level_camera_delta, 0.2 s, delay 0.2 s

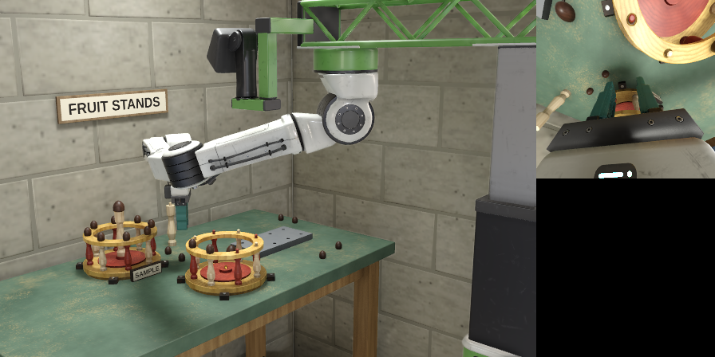R -254 489 1667, 0 100 0, 6 0 -100, 38. Base. Camera 625, 0 21 98, 100 1 0

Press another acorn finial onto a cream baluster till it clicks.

R483562557500493501500 B500500500
